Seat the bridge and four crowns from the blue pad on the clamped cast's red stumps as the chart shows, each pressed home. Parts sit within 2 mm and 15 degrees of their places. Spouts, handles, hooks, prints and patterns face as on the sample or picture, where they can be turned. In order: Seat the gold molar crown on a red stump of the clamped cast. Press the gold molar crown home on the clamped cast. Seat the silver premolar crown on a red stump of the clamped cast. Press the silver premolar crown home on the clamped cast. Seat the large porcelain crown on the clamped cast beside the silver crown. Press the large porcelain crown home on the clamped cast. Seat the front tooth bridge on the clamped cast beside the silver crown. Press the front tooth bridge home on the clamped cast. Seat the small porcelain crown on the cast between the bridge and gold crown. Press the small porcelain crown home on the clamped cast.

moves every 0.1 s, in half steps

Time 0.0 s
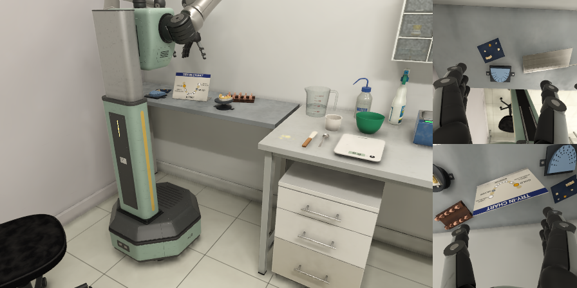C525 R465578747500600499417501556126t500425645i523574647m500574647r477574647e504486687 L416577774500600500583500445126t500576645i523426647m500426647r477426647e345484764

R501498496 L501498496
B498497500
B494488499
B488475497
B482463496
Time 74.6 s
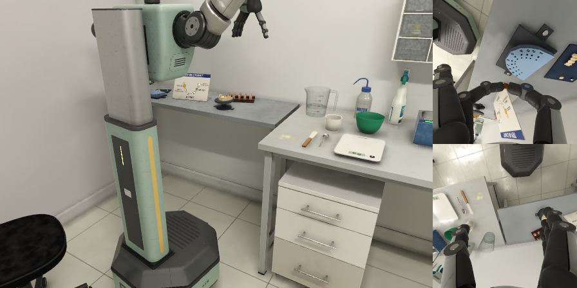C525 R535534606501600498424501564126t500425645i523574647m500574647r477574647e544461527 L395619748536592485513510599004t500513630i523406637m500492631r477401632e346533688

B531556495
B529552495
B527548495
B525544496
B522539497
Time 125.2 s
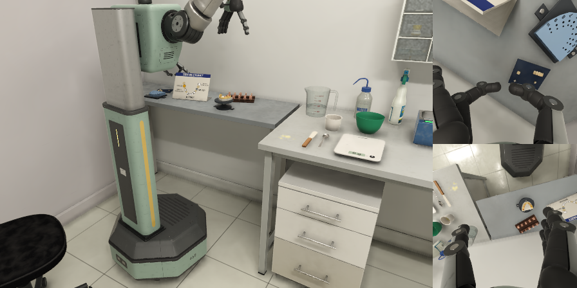C525 R520534644501600499425501566126t500425645i523574647m500574647r477574647e526461569 L425616780505600500402505483011t500515629i523398629m500486630r477397629e360517748

L455570536502428501500
L461568534502432501500
L465560529503440499500
L475544520503454499500
L484530513500470500500
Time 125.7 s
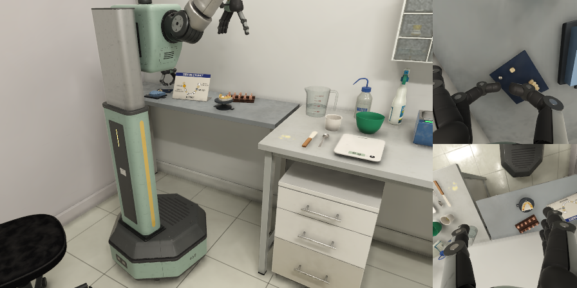C525 R520534644501600499425501566126t500425645i523574647m500574647r477574647e526461569 L415633789504600503428505431011t500515629i523398629m500486630r477397629e359527747

L493516508500484500500
hold
hold
hold
hold
hold
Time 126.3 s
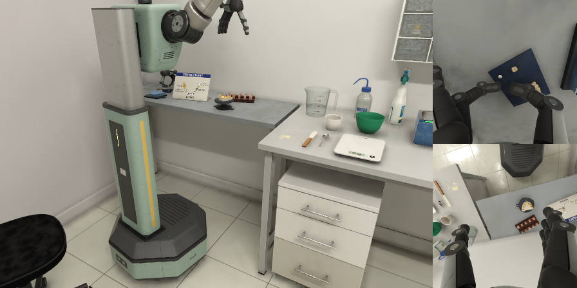C525 R520534644501600499425501566126t500425645i523574647m500574647r477574647e526461569 L414635790503600504433505426011t500515629i523398629m500486630r477397629e360528748

hold
hold
hold
hold
L502496494
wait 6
L504502501500498500500
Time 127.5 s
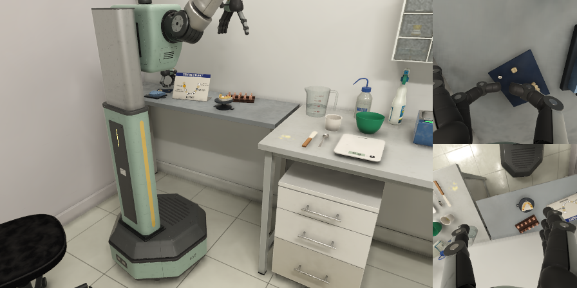C525 R520534644501600499425501566126t500425645i523574647m500574647r477574647e526461569 L414635790503600504432505426011t500515629i523398629m500486630r477397629e360528748

L507504503500496500500
L509506504
L507506503502498501500
L507506503502496501500
L507504503
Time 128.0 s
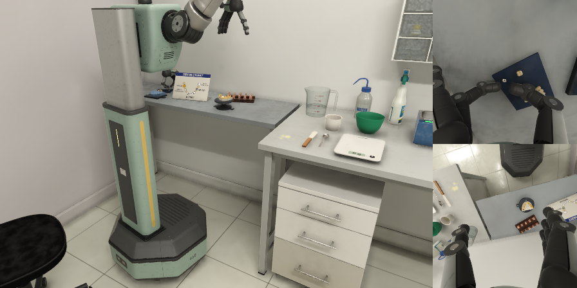C525 R520534644501600499425501566126t500425645i523574647m500574647r477574647e526461569 L416637792503600504435505424011t500515629i523398629m500486630r477397629e363529748

L504506500
L501508498
L499508497e510498502
L501506498
L501504498
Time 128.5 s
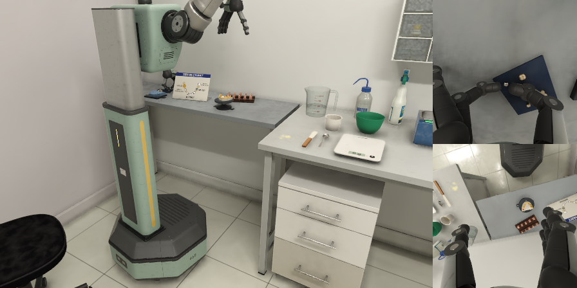C525 R520534644501600499425501566126t500425645i523574647m500574647r477574647e526461569 L417640792503600504435505424011t500515629i523398629m500486630r477397629e365530749

L499504497
hold
hold
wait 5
Lt500496500m500503500
Lt500495500m500505500
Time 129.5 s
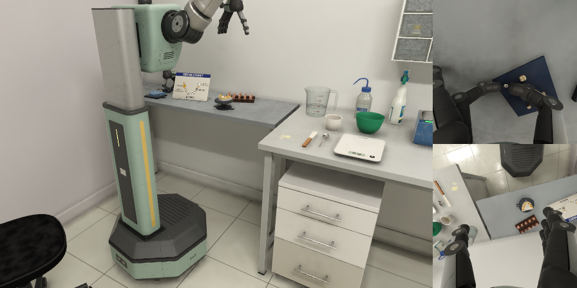C525 R520534644501600499425501566126t500425645i523574647m500574647r477574647e526461569 L417640792503600504435505424009t500514629i523398629m500487630r477397629e365530749

hold
Lt500496500m500505500
Lt500496500m500505500
Lt500501500m500501500
Lt500499498i500502502m500504497r500502502
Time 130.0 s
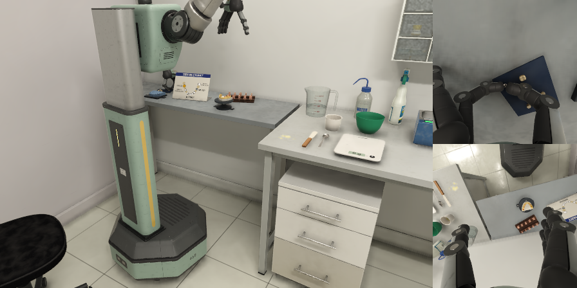C525 R520534644501600499425501566126t500425645i523574647m500574647r477574647e526461569 L417640792503600504435505424002t500511629i523398629m500491631r477397629e365530749

L500500500i500505504m500505496r500506505
Lt500496498i500506505m500506497
Li500506505m500506497r500506505
L500494496t500495498i500506505m500507497r500506505
L499490497i500507505m500508496r500506505
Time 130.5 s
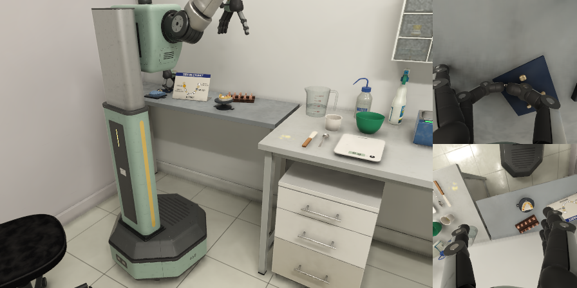C525 R520534644501600499425501566126t500425645i523574647m500574647r477574647e526461569 L417640792503600504435505424002t500511629i523406636m500492631r477405636e365530749

L501482498t500495497i500507504r500506504
L501474498i500507504m500508495
L499472497i500507504r500503502
L499476497i500507504r500505503
L501484498i500507504
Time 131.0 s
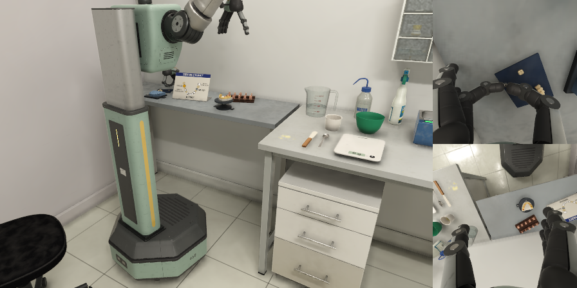C525 R520534644501600499425501566126t500425645i523574647m500574647r477574647e526461569 L417634792503600504435505424002t500511629i523416642m500492631r477413641e363528748

L501492498i500507503
hold
Lr500503501
hold
hold
L509478482501506498500r500504502
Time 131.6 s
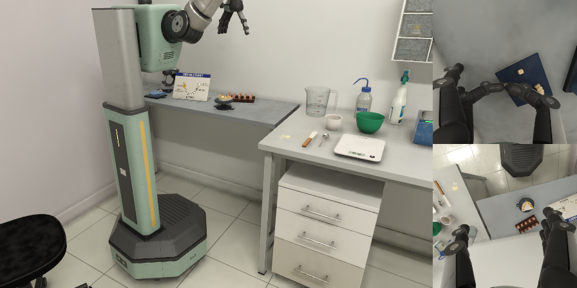C525 R520534644501600499425501566126t500425645i523574647m500574647r477574647e526461569 L417634792503600504435505424002t500511629i523422645m500492631r477418643e363527748

L524460467501514498500
L539442451500522500500
L549434442499530502500
L557432443500534500500e518466503
L563432445500534500500
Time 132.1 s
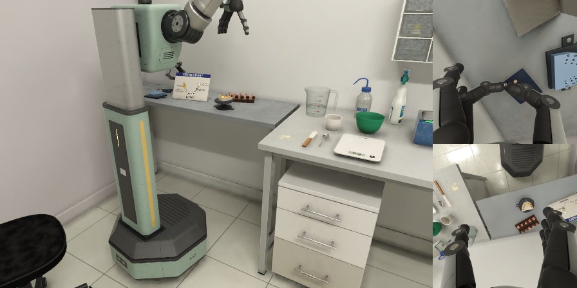C525 R520534644501600499425501566126t500425645i523574647m500574647r477574647e526461569 L430618778505600504418506443002t500511629i523422645m500492631r477421645e362521748

L565436451497534501500
L571440453497534501500
L577442453500534500500e561460503
L580448452500536500500e567450499
L582454451500536500500e572458497
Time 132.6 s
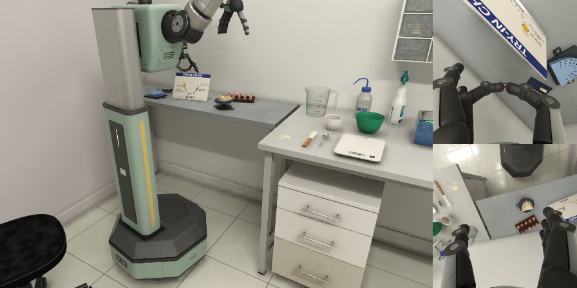C525 R520534644501600499425501566126t500425645i523574647m500574647r477574647e526461569 L450603766505600502404505473002t500511629i523422645m500492631r477421645e376511749

L583460449498534499500e573470495
L585468444498534499500
L580478441500534500500
L578486434500534500500
L576490429500534500500
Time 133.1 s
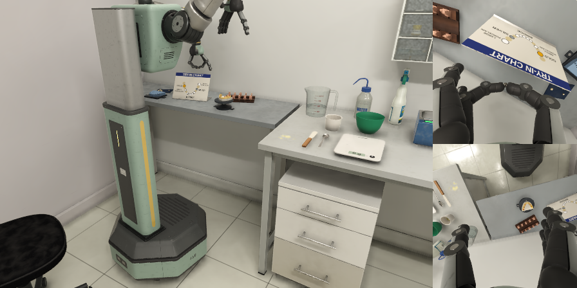C525 R520534644501600499425501566126t500425645i523574647m500574647r477574647e526461569 L472597750505600500400505504002t500511629i523422645m500492631r477421645e395505747

L572498423501534498500e575492480
L567504419499534497500e574496478
L560508414498536499500e572500475
L556514415500534500500e571502473
L552520413500534500500
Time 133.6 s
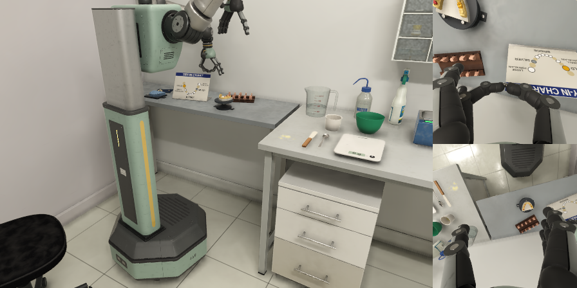C525 R520534644501600499425501566126t500425645i523574647m500574647r477574647e526461569 L489599727504600499407505536002t500511629i523422645m500492631r477421645e415504740

L548522412501534498500
L547526411499534497500
L544528412498534499500
L541532413500534500500
L541532413501534498500e567516451
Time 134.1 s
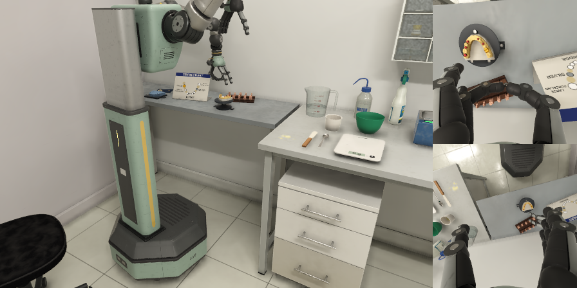C525 R520534644501600499425501566126t500425645i523574647m500574647r477574647e526461569 L502607703504600497423505564002t500511629i523422645m500492631r477421645e433508731

L541536415500534500500e564516448
L539538419500534500500e562530447
L536536426498530499500e554536451
L531532439499526497500
L522524457501518498500
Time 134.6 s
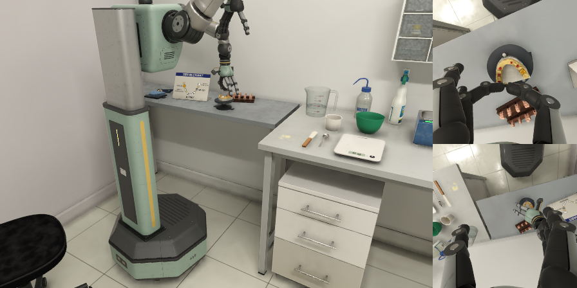C525 R521534644500600499425501566126t500425645i523574647m500574647r477574647e526461569 L512617683503600496444505583002t500511629i523422645m500492631r477421645e448515717

L511514472501512498500
L505506487
hold
L497498501500500500500
hold
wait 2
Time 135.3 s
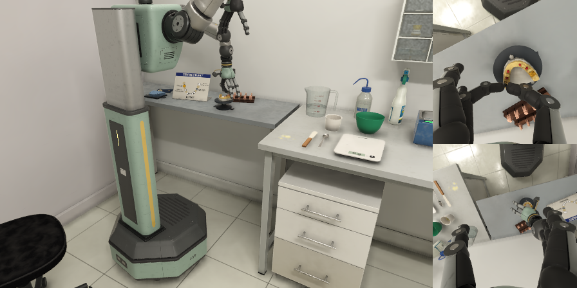C525 R521534644500600499425501566126t500425645i523574647m500574647r477574647e526461570 L514619681503600496447505585002t500511629i523422645m500492631r477421645e451516714

hold
hold
L496498500
L495500502
L495500502
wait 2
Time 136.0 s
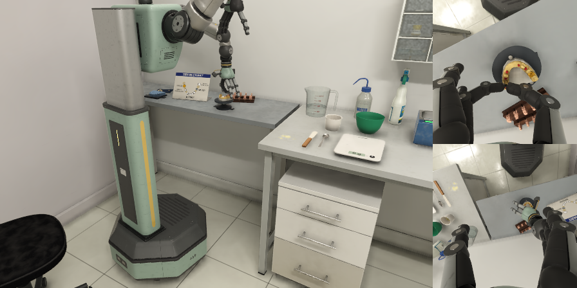C525 R520534644500600499425501566126t500425645i523574647m500574647r477574647e526461569 L513619681503600496447505585002t500511629i523422645m500492631r477421645e450516714

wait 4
L496504499
L495510496
L494510498
L496506499
L497504501
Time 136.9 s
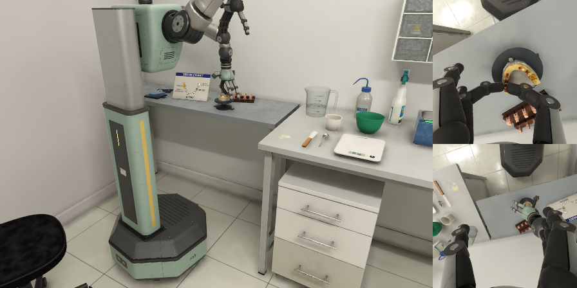C525 R521534644500600499425501566126t500425645i523574647m500574647r477574647e526461569 L513621681503600496447505585002t500511629i523422645m500492631r477421645e451518714

L497504501
hold
L496502499
hold
hold
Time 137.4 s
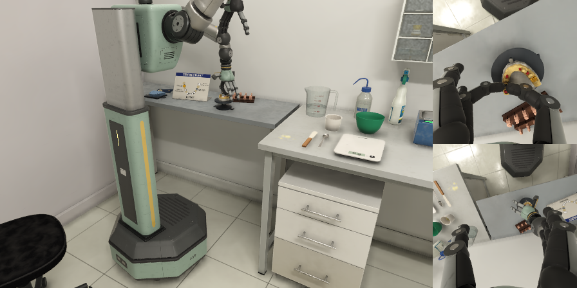C525 R520534644500600499425501566126t500425645i523574647m500574647r477574647e526461569 L513622681503600496447505585002t500511629i523422645m500492631r477421645e451519714

hold
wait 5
L499500502
hold
L498502499
L496502499
